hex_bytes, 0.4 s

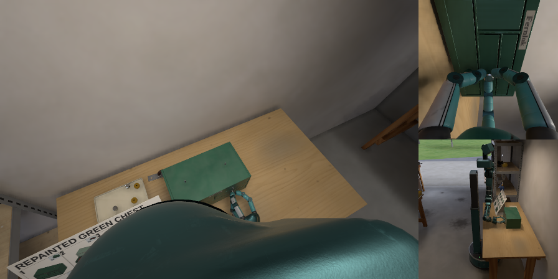R 104 796 234, -41 -1 91, 46 -87 20, 13, tips 0 -13 151, 13 7 151, -14 8 152. Base. Head -26 57. Camera 876, 0 84 54, 100 0 0

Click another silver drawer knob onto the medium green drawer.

8017FB860800800800DAC80080080080080080C800800800800800800800800
